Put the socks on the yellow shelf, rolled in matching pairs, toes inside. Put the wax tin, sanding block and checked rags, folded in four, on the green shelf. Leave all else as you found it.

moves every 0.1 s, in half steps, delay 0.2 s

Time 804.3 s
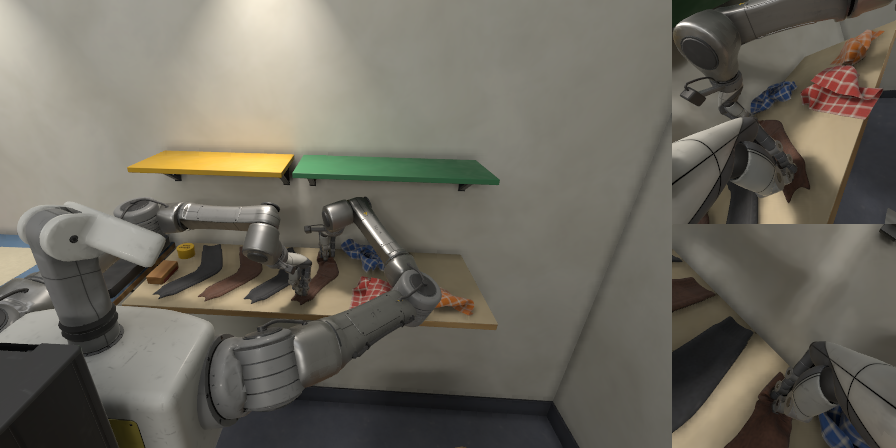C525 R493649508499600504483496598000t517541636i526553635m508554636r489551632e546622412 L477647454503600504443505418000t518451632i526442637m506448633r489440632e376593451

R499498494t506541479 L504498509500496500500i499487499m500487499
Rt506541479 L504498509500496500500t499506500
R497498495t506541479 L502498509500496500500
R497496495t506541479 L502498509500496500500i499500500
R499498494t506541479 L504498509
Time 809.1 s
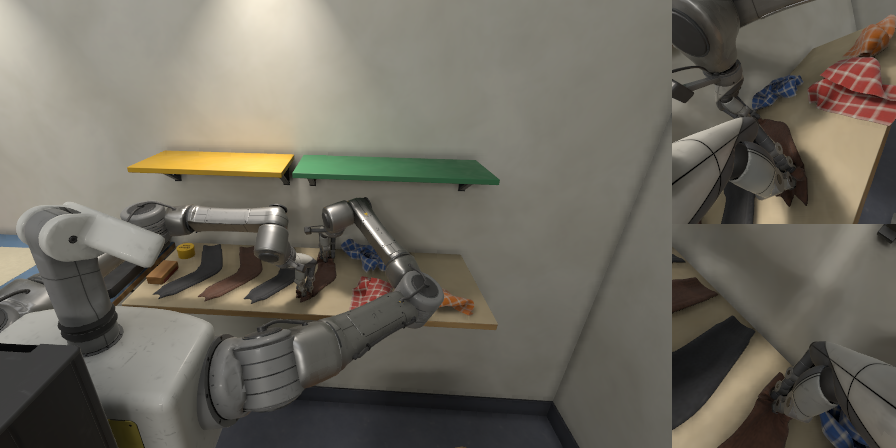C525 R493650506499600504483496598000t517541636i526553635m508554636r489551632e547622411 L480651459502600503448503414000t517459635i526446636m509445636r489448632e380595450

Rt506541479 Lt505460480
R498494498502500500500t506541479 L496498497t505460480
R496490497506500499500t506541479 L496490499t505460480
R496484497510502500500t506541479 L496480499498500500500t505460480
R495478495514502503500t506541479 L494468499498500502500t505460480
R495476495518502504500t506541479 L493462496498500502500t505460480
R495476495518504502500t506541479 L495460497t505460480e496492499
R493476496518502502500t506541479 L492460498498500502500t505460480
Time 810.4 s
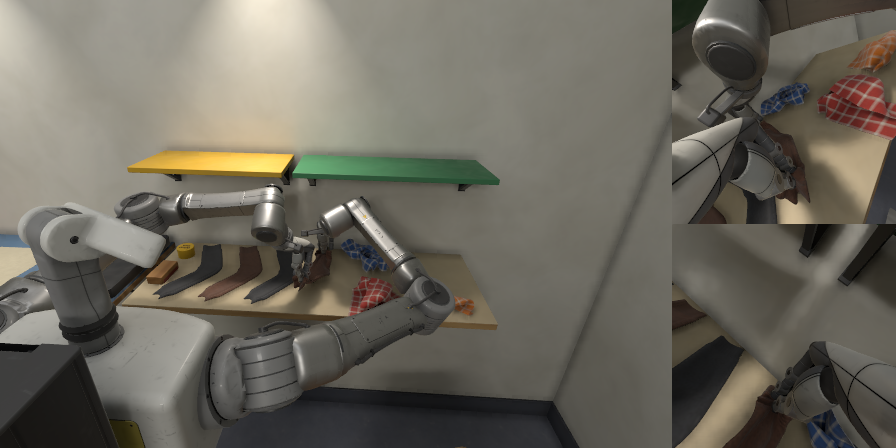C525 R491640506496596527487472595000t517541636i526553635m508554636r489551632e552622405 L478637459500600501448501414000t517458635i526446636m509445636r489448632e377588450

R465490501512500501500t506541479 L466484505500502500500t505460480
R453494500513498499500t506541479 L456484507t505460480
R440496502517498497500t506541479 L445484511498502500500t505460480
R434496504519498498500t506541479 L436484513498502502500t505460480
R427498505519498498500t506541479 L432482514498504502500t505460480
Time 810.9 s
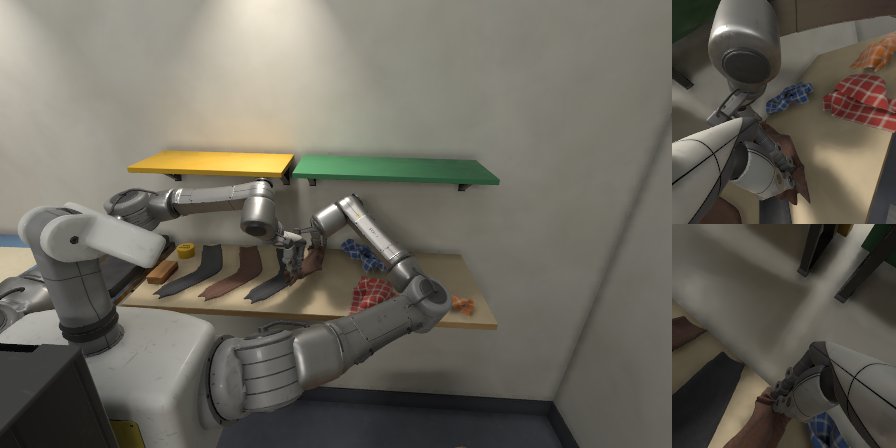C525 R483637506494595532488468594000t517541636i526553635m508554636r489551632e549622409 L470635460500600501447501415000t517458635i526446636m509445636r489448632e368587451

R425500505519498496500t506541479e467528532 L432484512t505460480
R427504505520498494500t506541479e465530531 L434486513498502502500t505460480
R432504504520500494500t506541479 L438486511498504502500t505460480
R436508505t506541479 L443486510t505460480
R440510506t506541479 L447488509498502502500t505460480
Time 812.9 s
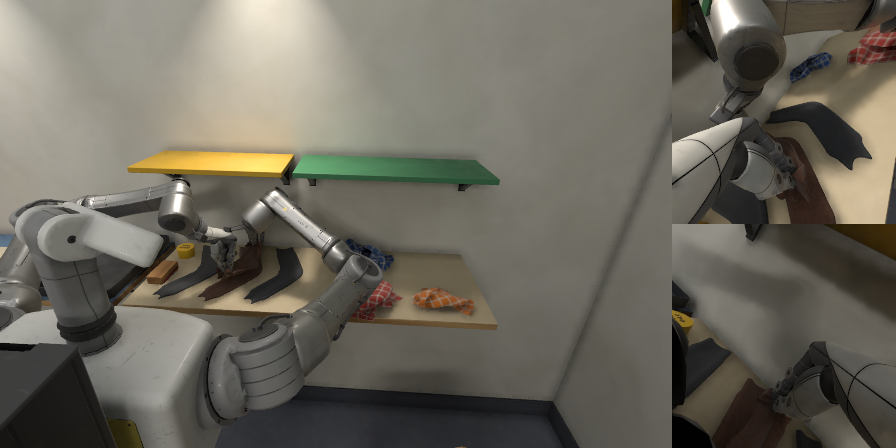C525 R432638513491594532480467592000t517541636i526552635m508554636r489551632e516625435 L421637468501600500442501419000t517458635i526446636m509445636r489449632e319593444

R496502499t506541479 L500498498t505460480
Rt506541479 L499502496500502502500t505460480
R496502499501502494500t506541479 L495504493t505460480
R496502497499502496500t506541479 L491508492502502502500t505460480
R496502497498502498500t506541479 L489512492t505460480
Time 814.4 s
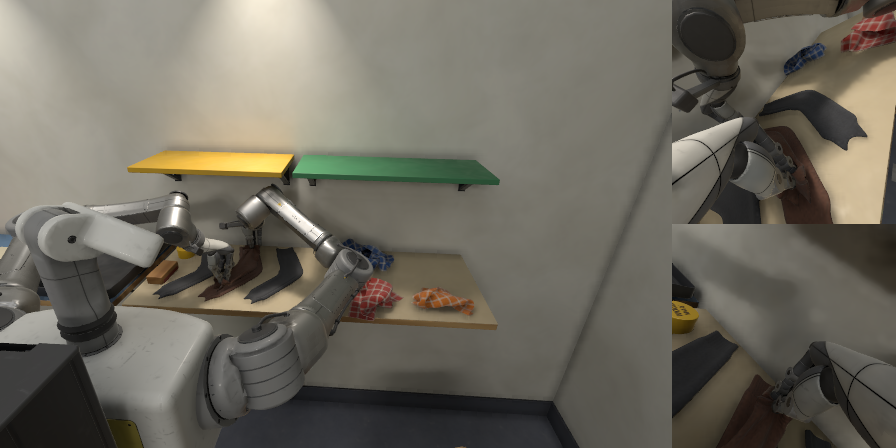C525 R428643515496598520478479595000t517541636i526552635m508554636r489551632e509623439 L418647468500600500439500421000t517458635i526446636m509445636r489449632e315599444

R495512495490498498500t506541479 L497504495t505460480
R494514489488498498500t506541479e485506505 L497502493502500498500t505460480
R495514487488500498500t506541479e483510505 L497502493t505460480
R495514485488500498500t506541479 L495502493503500496500t505460480
R497512487490498498500t506541479 L495502493t505460480
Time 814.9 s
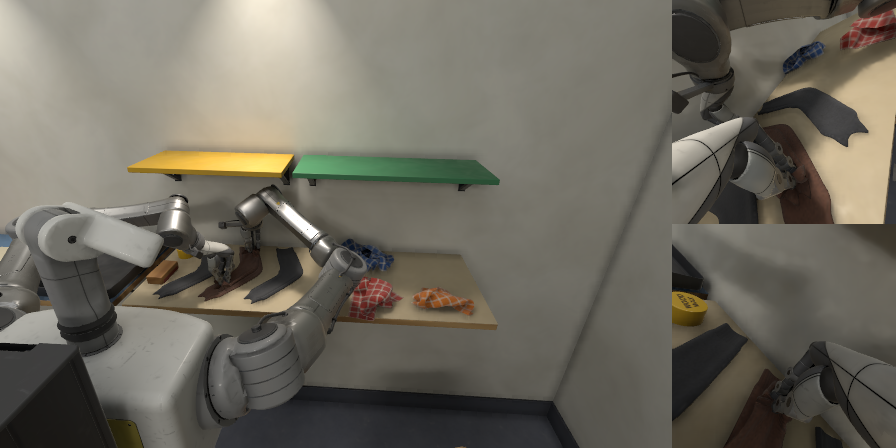C525 R427647514498599510477490597000t517541635i526552635m508554636r489551632e506624440 L417649468501600501438501421000t517458635i526446636m509445636r489449632e314600443

R496508489492498498500t506541479 L497500493502500498500t505460480
R499504494494500499500t506541479 Lt505460480
Rt506541479 Lt505460480
Rt506541479 L500500498t505460480
Rt506541479 Lt505460480
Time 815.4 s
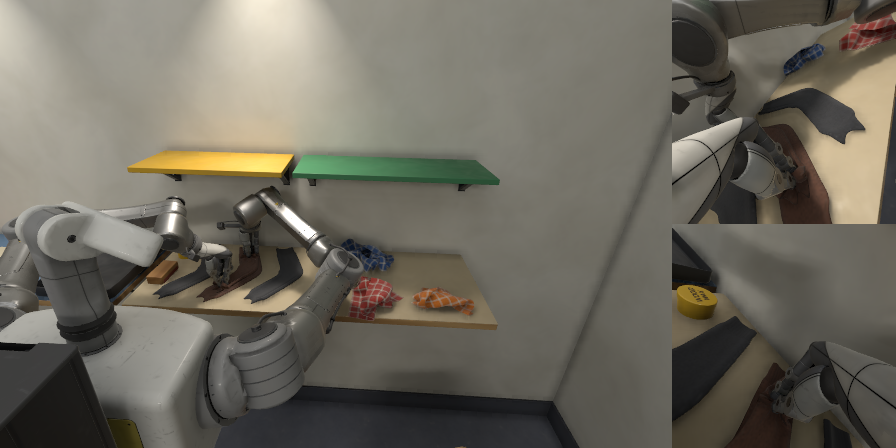C525 R426649512499600503476497597000t517541635i526552635m508554636r489551632e504624440 L417649467502600502438503421000t517458635i526446636m509445636r489449632e313600443

Rt506541479 Lt505460480
Rt506541479 L500498498t505460480
Rt506541479 Lt505460480
R503498496t506541479 L502498498t505460480
Rt506541479 Lt505460480
Rt506541479 Lt505460480
Rt506541479 Lt505460480
Rt506541479 Lt505460480
Rt506541479 Lt505460480
R500500498t506541479 L500500498t505460480
R500502498t506541479 L500504498t505460480
R500504498t506541479 Lt505460480
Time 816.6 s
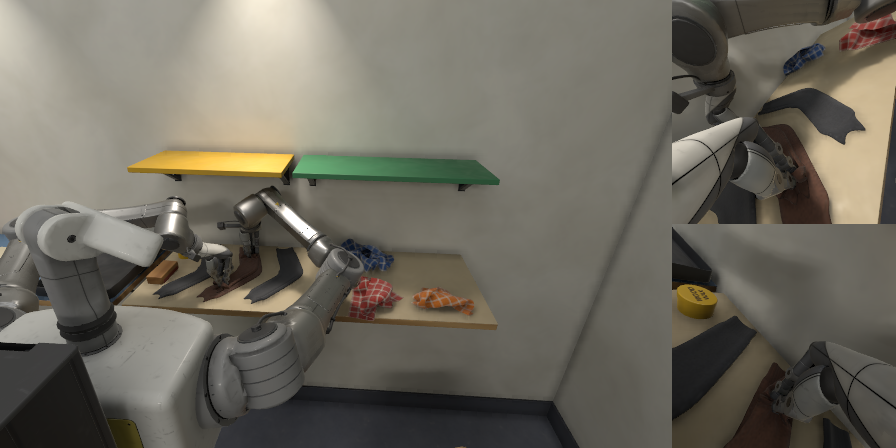C525 R427649512499600503476497597000t517541635i526552635m508554636r489551632e505624440 L417649467502600502438503421000t517458635i526446636m509445636r489449632e313600443

Rt506541479 Lt505460480
Rt506541479 Lt505460480
Rt506541479 Lt505460480
Rt506541479 Lt505460480
Rt506541479 Lt505461480
R500498500t504534484i494485493m498492495r500503500 L499500496t504468485i495516493m497506496r500496500
Rt501512494i498501499m498505498r500508500 Lt500492495i499497499m498492499r499485501
R500500502t498490499i499517501m499514500r500519500 L497498493t497516499i501480501m500476501r500474501
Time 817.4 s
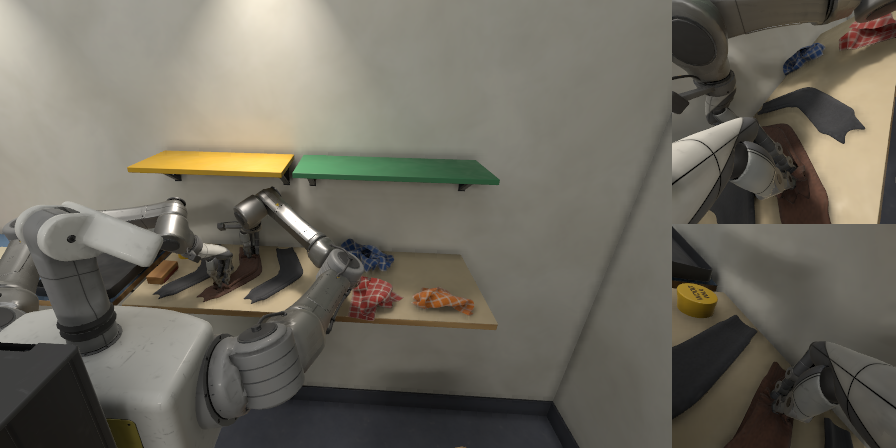C525 R427650512499600503476497597000t517541635i527552635m508554636r489552632e504624440 L417650467502600502438503421000t517458635i525446636m508445636r489448632e313601443

R500500502t497484499i498521501m499518500r500523501 L495498493t496523499i504477500m499479500r500474500
R500498502t497479500i499520499m499517500r500515500 L495498493t496527500i501478499m499485500
R500498502t497484500i499511500m499509500r500507500 L497500493t498513500i500487499m499491499
R500498502i499504500r500501499 L497500493t499503500i500495499
R500498502t500500501 L497498493m500496500
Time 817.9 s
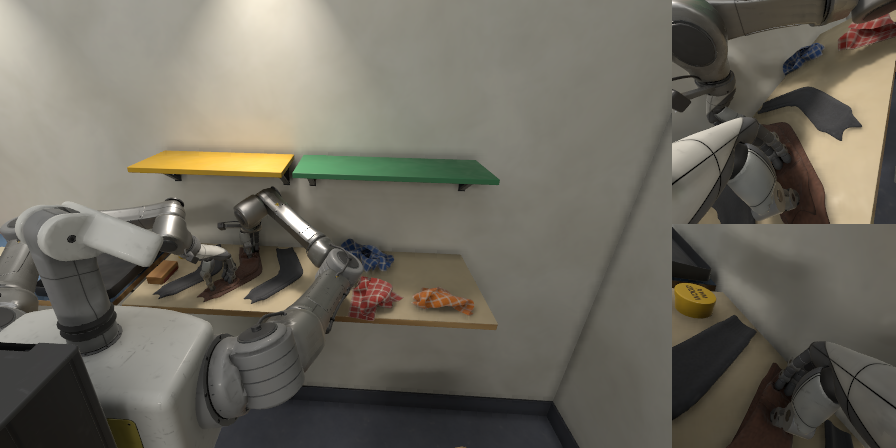C525 R426650513499600503476497597034t514525634i526575635m506575635r489575632e504624441 L416650466502600502438503421044t513482634i525420635m506422635r489419632e312601442

Rt501503500 L497498493
R500498500t501505500i500498500r500498500 L497498493
R500498502t501508499i499495499m500498500r500495500 L495498493
R500498502t501510498i499494498m500497499r500494500 L495498493
R500498502t500507499i500496499 L497498493
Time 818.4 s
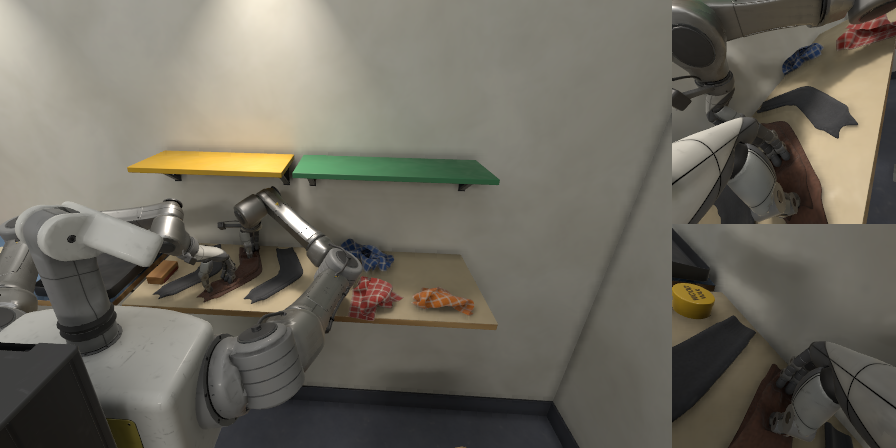C525 R426650514499600503476497597031t515527634i525573635m506575635r489573631e503624441 L415650465502600502438503421046t514480634i525418635m506418635r489418632e311600442

R500498502t500502500r500497500 L497498493
R500498502t499498501i500501501 L497498493
R500498502m500499501r500498500 L497500493
L497500495
Ri500499500r500498500
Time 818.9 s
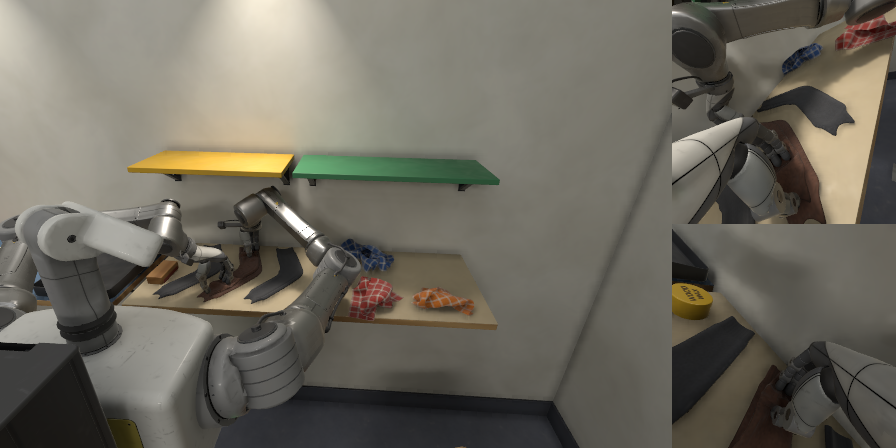C525 R426650515499600503476497597023t515531634i524570635m506572634r489568631e503623441 L414650463502600502438503421046t514480634i525418635m506418635r489418632e310600441

Rm500499500r500498500 L500498498
hold
Rt500499500 Lt500499500r500502500
R503494496504500501500 L501492496t501496500i500503500m500504500r500505500
R504488493506500501500 L499484496t501495500i500504500
R509482488510502502500 L499476496i500504500m500505500
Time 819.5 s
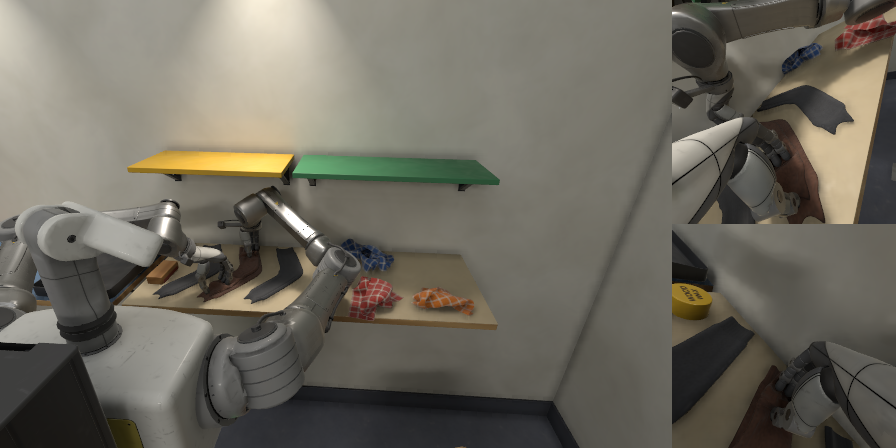C525 R426650515499600504476496597023t515530634i524569635m506571635r489565631e503623441 L414650463502600502438503421044t514479634i525419635m506419635r489420632e310600441

R511478486512502502500 L497472495t500492499i500504500m500502500r500503500
R514480484512502502500t500499500i500502500m500501500r500503500 L497478493t500501500i500499500m501500500r500500499
R518484481510502502500t499497500i500505500m500504500r500510500 L495486493t500499500i500501500m500501500r500501500
R528490473508500502500 L495490495t500502500r500499500
R542492466508500502500 L495492493t500501500m500501500r500499500
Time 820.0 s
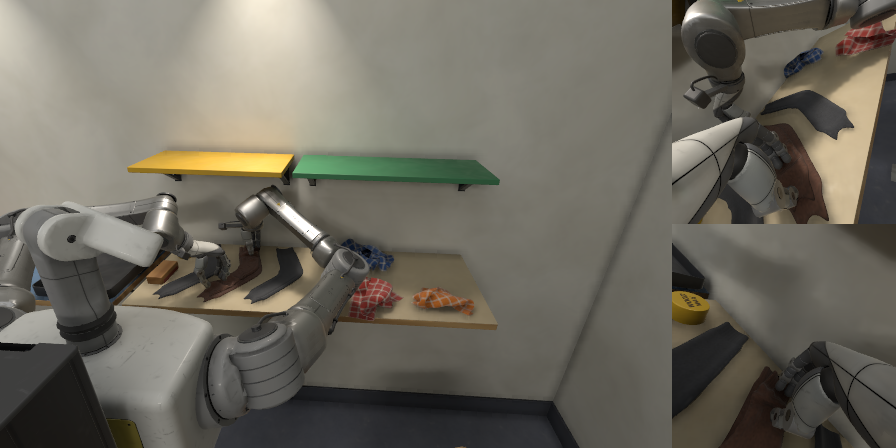C525 R429645512497599514478486596026t515529634i524571635m506572635r489569631e510623439 L413644462502600502438503421036t514475634i525422635m507423635r489424631e309597440

R552494458506500501500e558516469 L496494491
R561494452506498501500e563518462 L496496491
R564494448504498501500 L496496491
R565494444504498501500 L496496491
R559496441504498501500 L496496491
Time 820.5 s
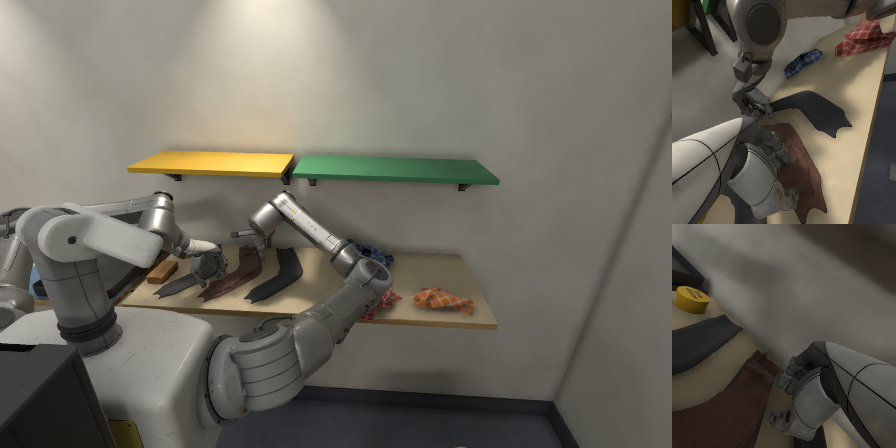C525 R443644501495598520477479595031t515527634i524574635m506575635r489575631e526626429 L412643461502600502438503421035t514475634i525424635m507424635r489423631e308596439

R552496439504498501500 L495498493
R541494441504498501500
R529494441504498501500e541504460
R521494437504496501500e537504461
R521494431502494500500e540500457
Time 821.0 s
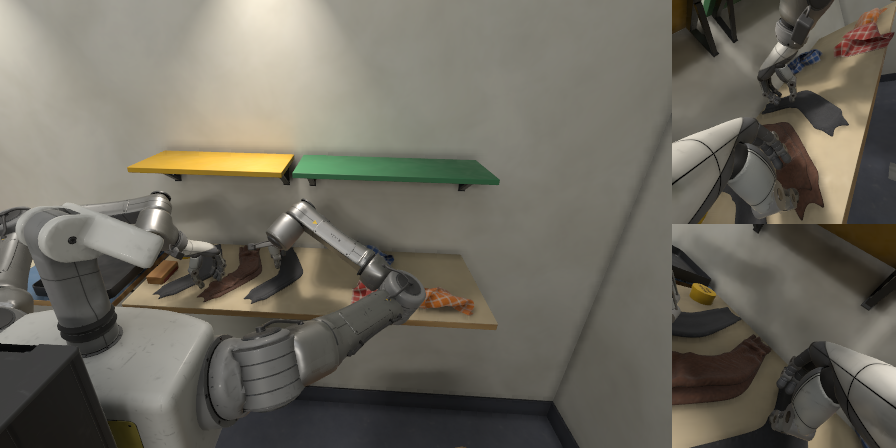C525 R455643486494597525476474593031t515527634i524574635m506575635r489575631e542626416 L411643460502600502438503421035t514475634i525424635m507424635r489423631e307596439

R518492426502492500500e542496454 L501500496
R517492422504490501500e539494449
R515492419504488503500 L498502498
R513492419504488503500
R510494422502488500500 L498502498
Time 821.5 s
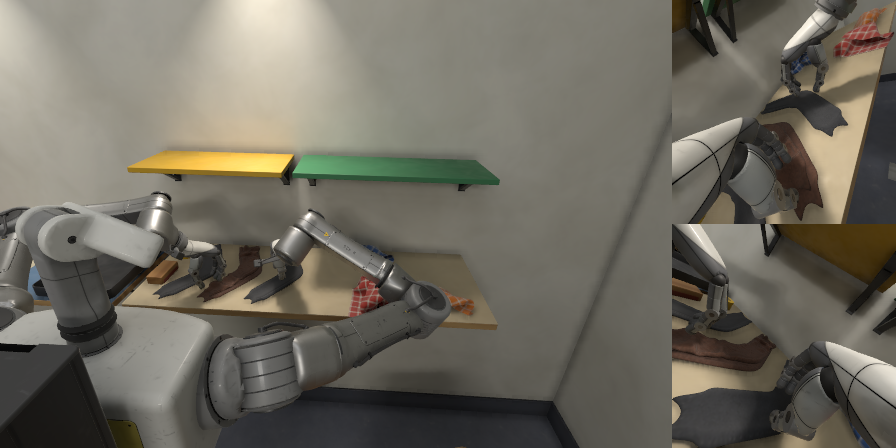C525 R460641466490595529469469590031t515527634i524574635m506575635r489575631e553625403 L411643459502600502438503421035t514475634i525424635m507424635r489423631e307596439

R509494426502490500500
R508494434502490502500 L498502498
R507494440502490502500
R506494452502492500500
R504496462500494500500
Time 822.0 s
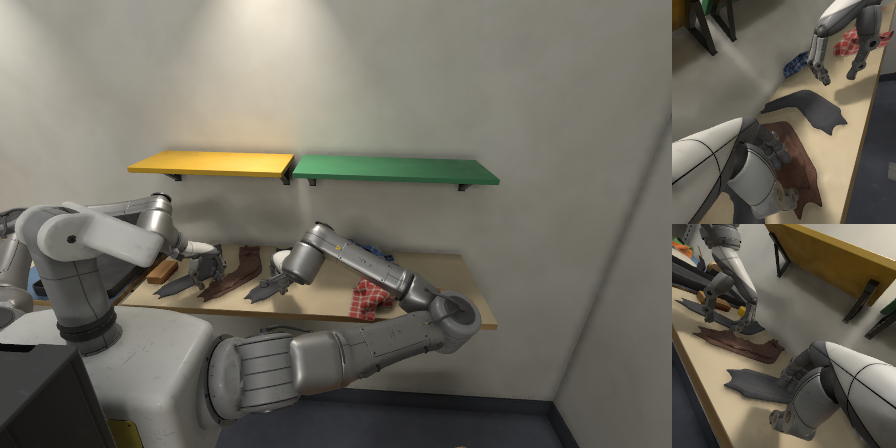C525 R463640448486594531461466586031t515527634i524574635m506575635r489575631e562620388 L411644459502600502438503421035t514475634i525424635m507424635r489423631e307596439

R501498476
R500498490500498500500
hold
hold
hold
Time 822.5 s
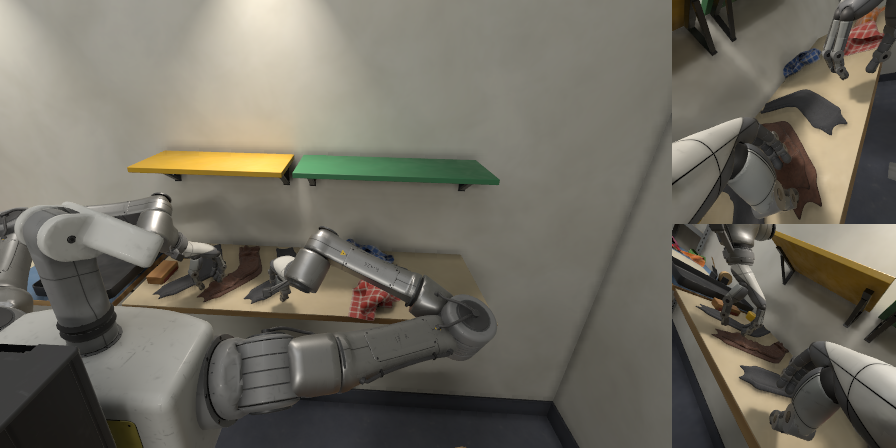C525 R464640443485594531459466584031t515527634i524574635m506575635r489575631e564617382 L411644459502600502438503421035t514475634i525424635m507424635r489423631e307596439

hold
hold
R496498499 L498500498
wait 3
L496500497500498502500t499503500i500497500m500496500r500497500
L495504495497498504500t499505500i500495500m500494500r500495500
